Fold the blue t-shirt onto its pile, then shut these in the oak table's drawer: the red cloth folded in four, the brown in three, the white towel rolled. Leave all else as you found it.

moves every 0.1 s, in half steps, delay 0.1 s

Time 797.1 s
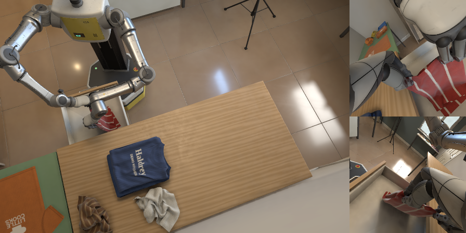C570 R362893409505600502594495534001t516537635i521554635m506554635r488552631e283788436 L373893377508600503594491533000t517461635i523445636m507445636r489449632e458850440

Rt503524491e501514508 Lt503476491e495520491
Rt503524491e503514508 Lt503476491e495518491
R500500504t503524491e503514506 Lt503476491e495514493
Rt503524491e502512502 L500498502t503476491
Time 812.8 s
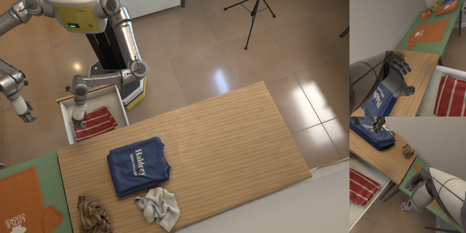C570 R292855383497600507537507408044t514521634i525581636m507581635r488582631e224806469 L369851370500600500528500596044t514480634i525419635m507419635r488418632e450828437

R496502514
hold
hold
hold
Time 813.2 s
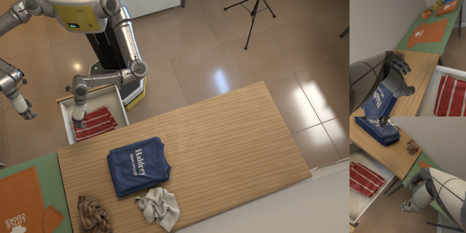C570 R291857387495599513539514409044t514521634i525581636m507581635r488582631e224808470 L369852370500600500528500596044t514480634i525419635m507419635r488418632e450828437

B501500501
B506498504
B513497509
B520495514
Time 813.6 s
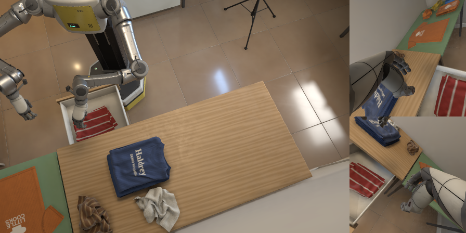C570 R292856385494599512539514409044t514521634i525581636m507581635r488582631e224808468 L370851369500600500527500596044t514480634i525419635m507419635r488418632e450828437

B527494519
B533492523
B538491526
B542491530
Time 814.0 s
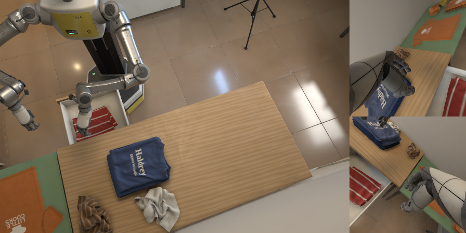C570 R299857367494599512545514412044t514521634i525581636m507581635r488582631e226808449 L377852356500600500521500598044t514480634i525419635m507419635r488418632e453828431

B546490533
B548489534
B550489535
B550489536
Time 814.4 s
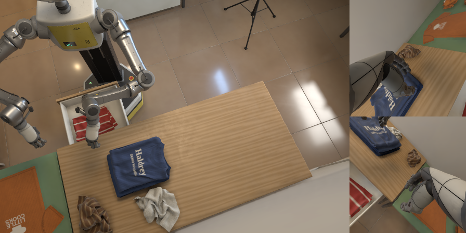C570 R312857342492599512554514417044t514521634i525581636m507581635r488582631e231808417 L392852339500600500511500599044t514480634i525419635m507419635r488418632e459828421

B550489535
B548490534
B545490532
B541491529
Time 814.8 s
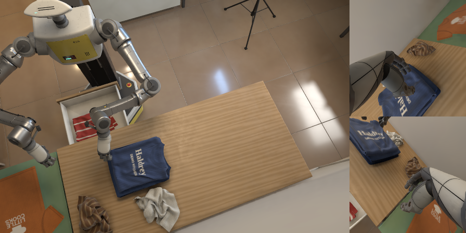C570 R329857316491599511562514423044t514521634i525581636m507581635r488582631e241808382 L409852322500600500500500600044t514480634i525419635m507419635r488418632e467828410

B537492526
B532493522
R502496504 B526494518
B519495514
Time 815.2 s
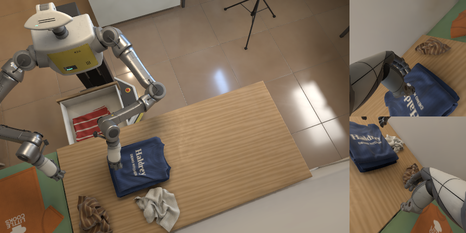C570 R343857299490599510568514428044t514521634i525581636m507581635r488582631e251807356 L422852311500600500493500600044t514480634i525419635m507419635r488418632e474828403

B511497509
hold
hold
hold
